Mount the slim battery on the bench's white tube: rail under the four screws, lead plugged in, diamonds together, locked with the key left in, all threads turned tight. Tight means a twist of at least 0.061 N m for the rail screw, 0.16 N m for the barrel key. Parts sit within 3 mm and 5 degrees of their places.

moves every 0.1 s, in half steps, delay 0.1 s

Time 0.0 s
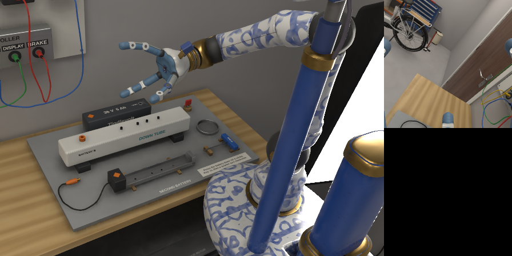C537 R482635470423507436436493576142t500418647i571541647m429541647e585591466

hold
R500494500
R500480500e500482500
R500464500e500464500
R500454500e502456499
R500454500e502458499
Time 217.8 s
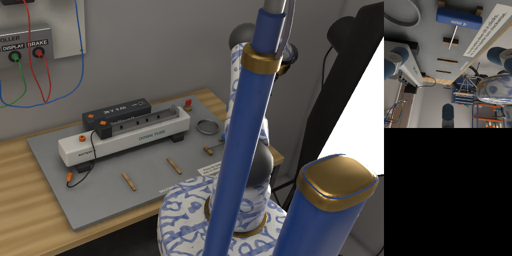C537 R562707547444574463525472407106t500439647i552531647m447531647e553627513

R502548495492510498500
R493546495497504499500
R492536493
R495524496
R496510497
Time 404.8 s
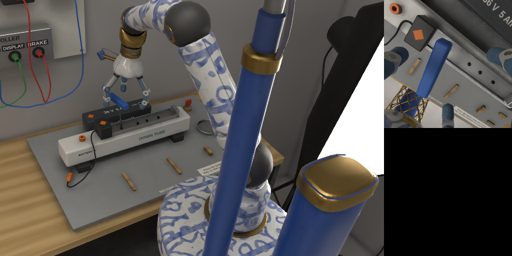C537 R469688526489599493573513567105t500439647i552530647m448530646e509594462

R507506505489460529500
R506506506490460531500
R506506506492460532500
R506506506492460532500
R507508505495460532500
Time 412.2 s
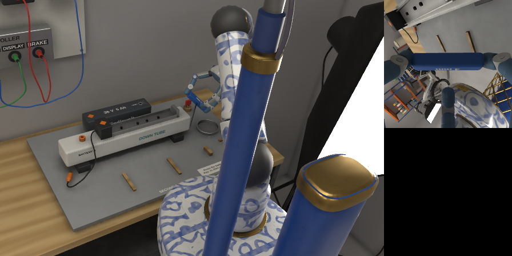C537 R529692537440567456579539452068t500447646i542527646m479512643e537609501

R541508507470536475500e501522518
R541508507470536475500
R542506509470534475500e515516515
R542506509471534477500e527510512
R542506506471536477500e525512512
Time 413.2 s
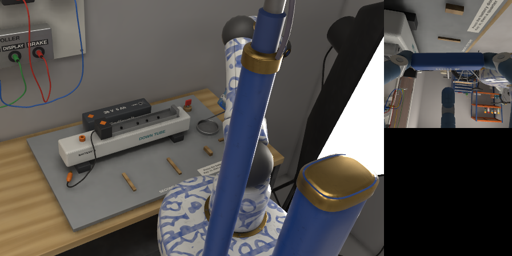C537 R553697541442569457527466410068t500447646i542527646m479512643e546619510

R515560503491512491500
R505574502
R500582500
R500580500
R500572500
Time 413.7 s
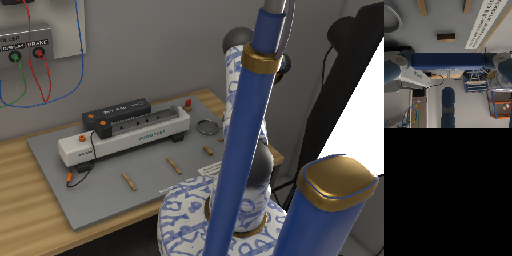C537 R555716542442570457517459411069t500447646i543527646m479512643e548631516

R500556500
R500538500
R500522500
R500514500
R500510500
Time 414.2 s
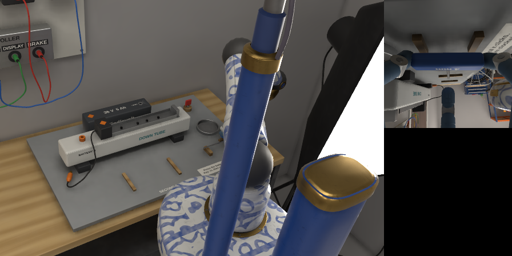C537 R555727542443570457518459410069t500447646i543527646m479512643e549637518

hold
R502500499
hold
R500500500
hold
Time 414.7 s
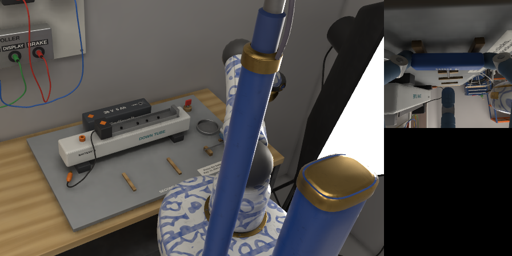C537 R555729542443570457517460410069t500447646i543527646m479512643e549638518

Rt499512499i487488498
Rt500504500i497495500
Rt500499500i501500500
Rt500498500i502499500m499501500
Rt500498500i502500500m498501500
Rt500498500i502500500m497502500
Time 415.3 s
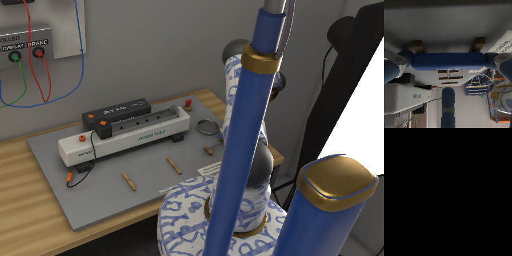C537 R555729542443570457517460410072t500445646i544528646m479513643e549638518

Rt500495500i505502500m492504501
Rt500490500i509504500m481511503
Rt500487500i510504500m474515503
Rt500486499i506502500m477513502
Rt500487499i501499500
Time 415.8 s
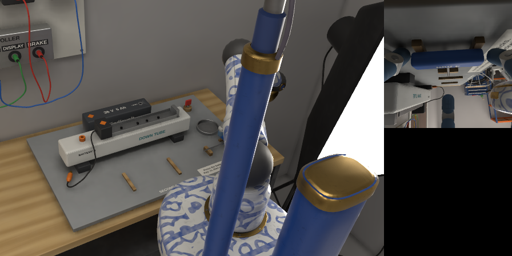C537 R556728542443570458518460410100t500439647i554532647m457525646e549637518

Rt500487498m493504500
Rt500487498
Rt500487497
Rt500487497
Rt500487497
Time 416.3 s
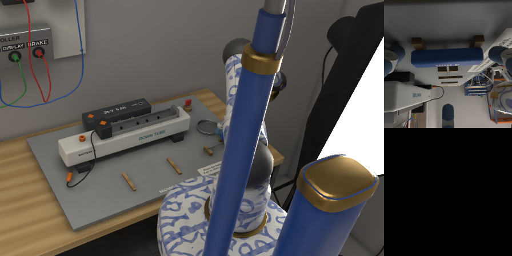C537 R556728542442570458518461410111t500433646i554531647m447531647e549637518

Rt500488498
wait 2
R501504502t500491498
R502500504
R509488509t500493499
R516474512
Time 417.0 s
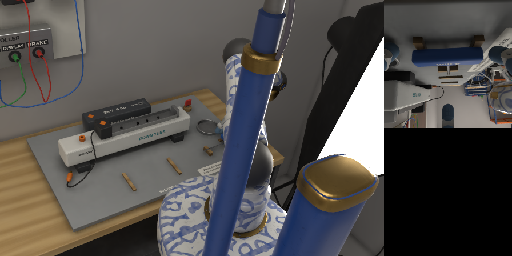C537 R556728542442570458518461410115t500427645i554531647m447531647e549637517

R518466513t500506502
R519464514t500511502
R516470512t500512501
R511478508t500509500
hold
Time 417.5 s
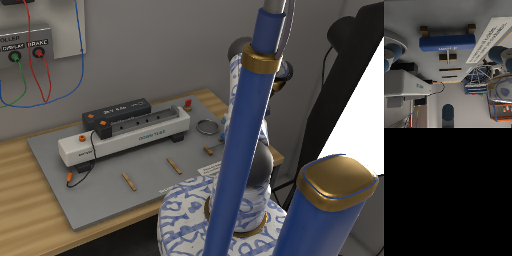C537 R561719546443570457517460410110t500434647i554531647m447531647e553635517

R501498502
R500500500t500501500
hold
R500498500t500501500i497499500m502498500
R500488500t500506500i493496500m507496500e494500501
R500476500t500512500i490494500m510494500
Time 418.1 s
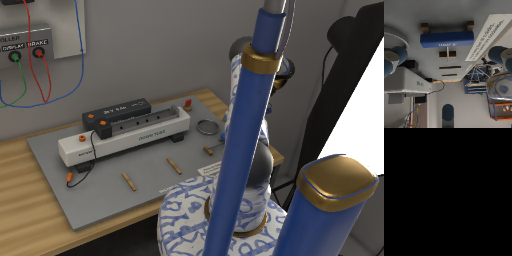C537 R561718546443570457517459410106t500438646i553530647m448530647e553635517

R495464496503498501500i490494500m511494500
R492456493509492504500t500507500i490494500m511494500
R483456489517484506500t500504500i490494500m510494500
R472464483526476511500t500505500i490494500m510494500
R465478478535468513500t500508500i490494500m510494500
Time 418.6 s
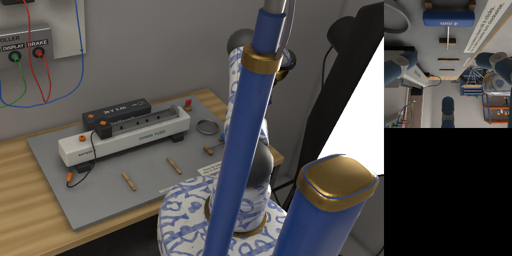C537 R558708544444572460526470409073t500451646i538521647m464521647e548623512

R459492475542462513500t500512500i489494500m511494500
R455498472544460514500t500512500i494497500m505498500
R456500470543458513500t500512500i495498500m505497500
R457500471543456513500t500501500i497498499m503498499
R455500472544454510500t500504498i491494497m510494497
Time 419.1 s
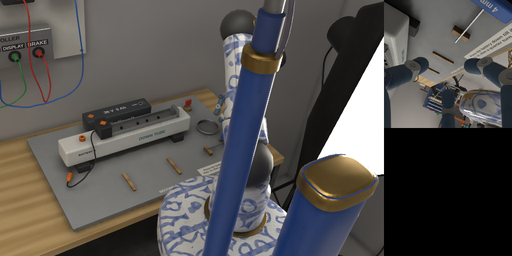C537 R548706538447579469557507418047t500466646i527516647m474515647e542611503

R455500472543454508500t500504500i498499500m501500500
R455500472542454506500t500505499i497498499m503498499
R457500471542454506500t500499501i503502501m496502501
R457500471541452505500t500499501i501501501m498501501
R455500472540452503500t500504499i495497498m505497498
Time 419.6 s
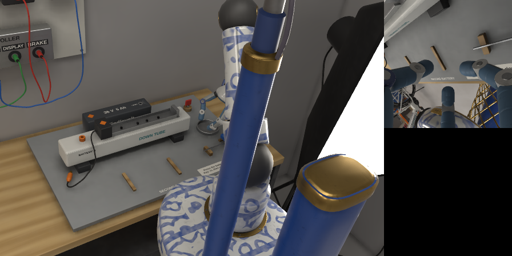C537 R536707530451585481583539460037t500471646i522513645m479512645e539598490

R455500472539452501500t500501501i501501501m498501501
R457500471540450498500t500501500
R455500472540450498500
R455502472537450498500
R457502471537450496500
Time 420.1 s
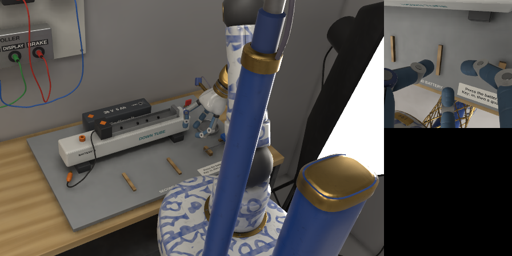C537 R523707523457590494588544518039t500472646i523514647m476514647e539588476

R456500470536450494500
R454500471535448492500
R455502472535448490500
R455502472535450490500
R455500472533448489500
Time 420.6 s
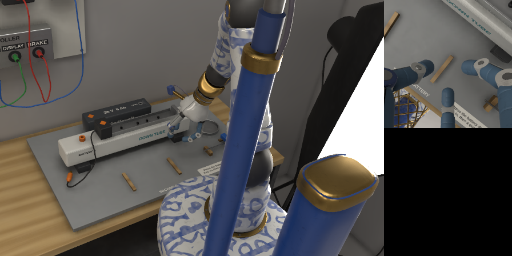C537 R511708515463593506568523570040t500472646i524514647m476514647e539583465

R457500471532448487500
R455502472532448484500
R454502471532448483500
R454502471529448482500
R455500472528448480500
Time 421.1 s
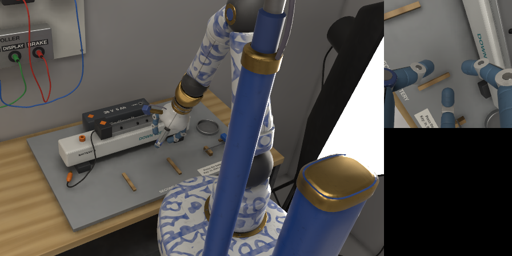C537 R499709507470594519526489596040t500472646i524514647m476514647e538581457

R457500471528450480500
R457502471525452479500
R458502473524452478500
R459502475524454478500
R459502472523454476500
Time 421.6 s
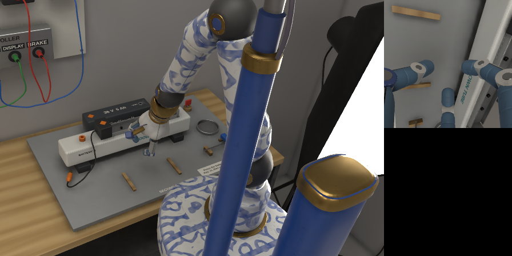C537 R487709500477593530474465590040t500472646i524514647m476514647e528582448

R457502471523452471500
R452502472522450470500
R452502472522448470500
R454502471521450468500e460532428
R454502471520450466500e465534433
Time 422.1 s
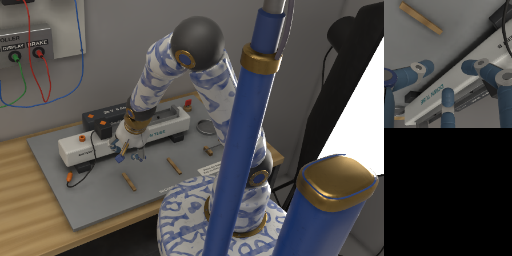C537 R476710493485590541428462558040t500472646i524514647m476514647e512588427

R454502471520450466500e469534435
R456502470517452465500
R457504471516454464500
R455504472515454462500
R455502472514454460500
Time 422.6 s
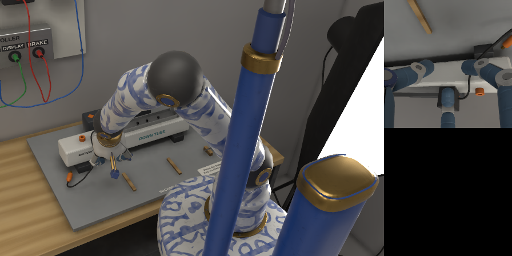C537 R464710485493585552402485512040t500472646i524514647m476514647e504597411

R455502472513454458500
R455504472513454457500
R455504472513456457500
R455502472510458456500
R455502472510458456500
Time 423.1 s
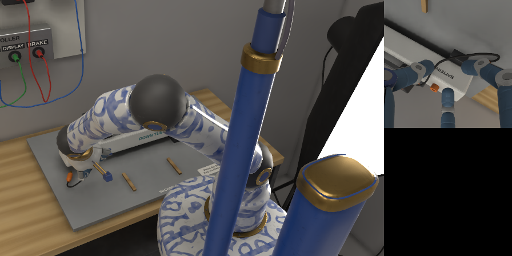C537 R450711477503578562411531466040t500472646i524514647m476514647e496607405

R455504472509458454500
R455504472506460453500
R455504472505462451500e470536500
R456504474505462451500
R460502474504466454500
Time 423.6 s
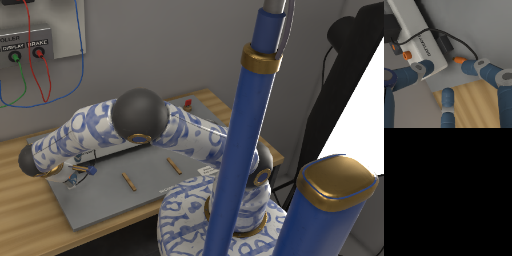C537 R438712470512570570452566442040t500472646i524514647m476514647e488616405

R466502480504472461500
R475502484502480471500
R484502491501486481500
R493500495500492491500
hold
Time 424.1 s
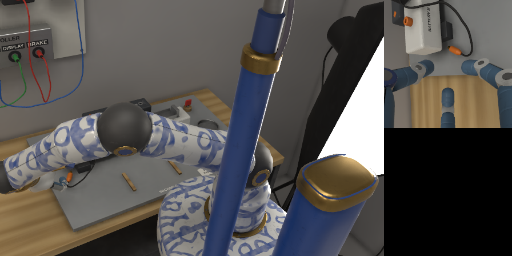C537 R431712465516565575486576437040t500472646i524514647m476514647e484622407

R500500500
hold
Ri499499500m501499500
R503502505502496499500t500504501i495497500m505497500
R506508515502492499500
R511516528503486501500t500505500
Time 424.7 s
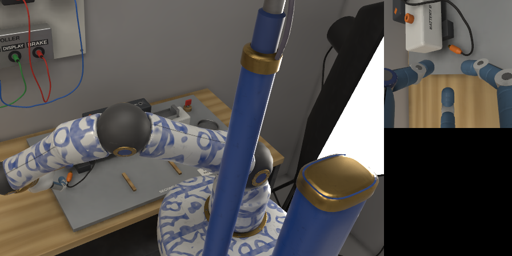C537 R431713466515564575488577437035t500474647i521513647m478512647e484621406

R518526545504478500500t500504498i496497498m504498498
R519536551506474499500t500502500i500499500m501500500
R517542552506478499500
R511540544504484500500i501501501
R506536531502490499500
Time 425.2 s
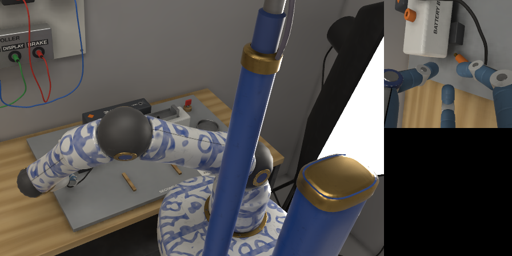C537 R434722479500560580501580440028t500478647i519510647m481511647e483625404

R503528519500496500500
R501518511
R500510504
hold
hold
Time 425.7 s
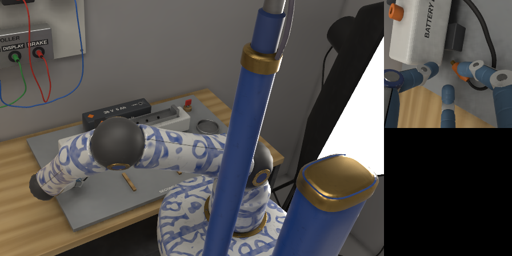C537 R435727482498560580502580440028t500478647i519511647m481511647e481628404

hold
R501500502
R501504506500498500500
R501508506
R501510506
R501510506500498500500
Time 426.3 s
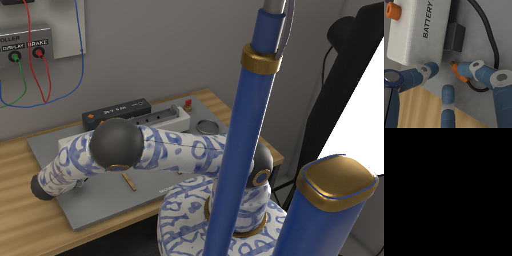C537 R435729483497560580503580440028t500478647i519511647m481511647e481630404

R501510506
R501508506
R501508506498498501500
R500510504
R501510502
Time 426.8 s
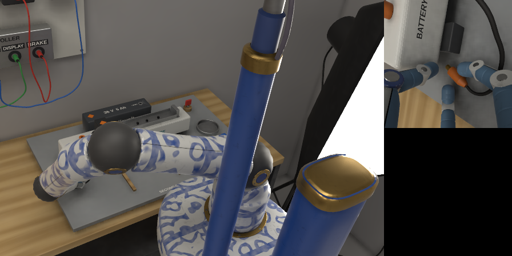C537 R435731485496561579504580439028t500478647i519511647m481511647e480631404

R500508500
R500506500
R500506500
R500504500
R500500500
